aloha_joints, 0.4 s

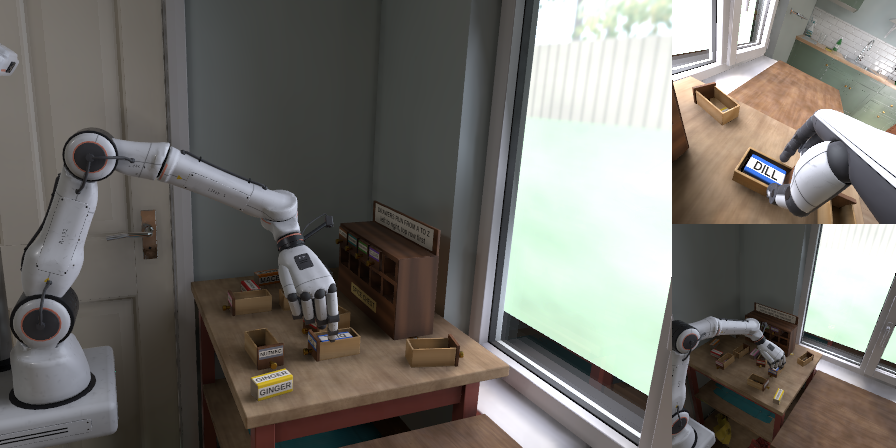R joints 4 12 102 -63 70 92, 635 -173 66, 21 -1 -98, -2 -100 1, 25, tips 21 34 177, 21 97 179, 9 63 90, -15 60 81, -31 59 73. Torso joints 375. Base. Camera 192 -1229 600, 39 89 -25, 92 -39 3
[0.074, 0.216, 1.784, -1.101, 1.224, 1.614, 0.19, 0.021, 0.034, 0.177, 0.021, 0.097, 0.179, 0.009, 0.063, 0.090, -0.015, 0.060, 0.081, -0.031, 0.059, 0.073, 0.375, 0.000, 0.000, 0.000]

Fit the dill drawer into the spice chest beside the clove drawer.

[0.080, 0.105, 1.964, -1.145, 1.016, 1.882, 0.27, 0.021, 0.025, 0.177, 0.021, 0.107, 0.179, 0.009, 0.062, 0.104, -0.015, 0.058, 0.087, -0.030, 0.054, 0.081, 0.375, 0.000, 0.000, 0.000]
